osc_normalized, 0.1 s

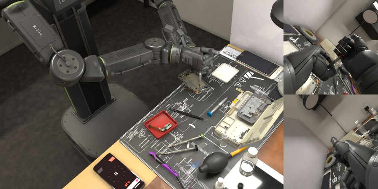R 558 188 156, 40 91 -6, 92 -40 3, 0, tips 46 84 65, 19 39 47, 4 38 45, -11 35 39, -24 37 53. L 542 128 84, 53 -85 1, -85 -53 0, 0, tips 16 -29 90, 16 -45 92, 5 -38 52, -8 -35 47, -18 -35 43. Base. Camera 937 -415 763, -53 39 -75, 69 72 -11

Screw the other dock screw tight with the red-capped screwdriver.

[0.000, 0.000, 0.000, 0.000, 0.000, 0.000, 1.00, 0.000, 0.000, 0.000, 0.000, 0.000, 0.000, 0.000, 0.000, 0.000, 0.000, 0.000, 0.000, 0.000, 0.000, 0.000, 0.000, 0.000, 0.000, 0.004, 0.004, 0.002, 1.00, 0.000, 0.000, 0.000, 0.000, 0.000, 0.000, 0.000, 0.000, 0.000, 0.000, 0.000, 0.000, 0.000, 0.000, 0.000, 0.000, 0.000, 0.000]
